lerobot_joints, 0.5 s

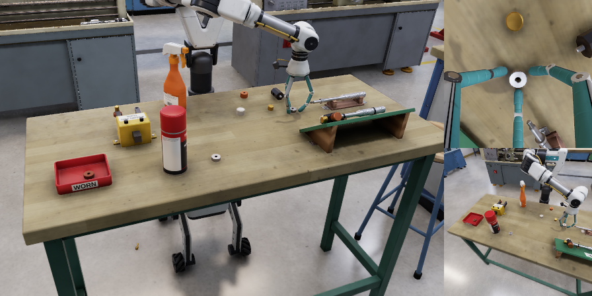R joints 99 -13 -116 71 -71 67 136, 425 244 998, 0 0 -100, -53 85 0, 41, tips 0 -27 200, 23 13 199, -23 14 199. Torso joints 483. Base. Camera 1678 -504 1714, -79 29 -54, 33 94 3
{"j1.pos": 99.3, "j2.pos": -12.8, "j3.pos": -115.8, "j4.pos": 71.0, "j5.pos": -71.5, "j6.pos": 67.2, "j7.pos": 136.3, "grip.pos": 23, "thumb_x.pos": 0.0, "thumb_y.pos": -26.7, "thumb_z.pos": 199.7, "index_x.pos": 23.2, "index_y.pos": 13.4, "index_z.pos": 199.1, "middle_x.pos": -22.9, "middle_y.pos": 13.6, "middle_z.pos": 199.3, "t1.pos": 482.6, "forward.pos": 0.0, "left.pos": 0.0, "turn_left.pos": 0.0}

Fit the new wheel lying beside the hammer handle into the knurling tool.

{"j1.pos": 99.1, "j2.pos": -12.9, "j3.pos": -115.8, "j4.pos": 70.9, "j5.pos": -71.5, "j6.pos": 67.2, "j7.pos": 136.2, "grip.pos": 8, "thumb_x.pos": 0.0, "thumb_y.pos": -16.1, "thumb_z.pos": 199.7, "index_x.pos": 17.0, "index_y.pos": 9.7, "index_z.pos": 199.1, "middle_x.pos": -15.7, "middle_y.pos": 9.2, "middle_z.pos": 199.3, "t1.pos": 482.6, "forward.pos": 0.0, "left.pos": 0.0, "turn_left.pos": 0.0}
